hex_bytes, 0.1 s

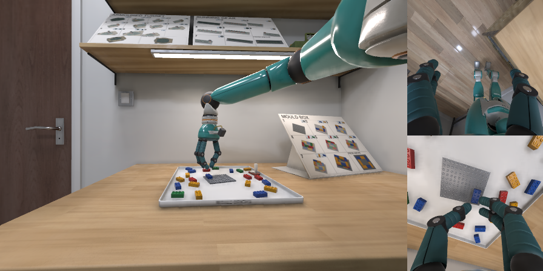R 18 106 504, -3 100 -3, -81 -4 -59, 12, tips 0 -15 145, 12 15 147, -12 14 146. L -377 -58 59, 0 100 0, 70 0 72, 126, tips 0 75 145, 12 -74 147, -12 -74 147. Base. Head -46 0. Camera 161, 0 0 100, 100 0 0

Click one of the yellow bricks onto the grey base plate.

808803800800800800DC18007C4806800836805800832801800800800800800800000800800800800800800800800800800800800800800
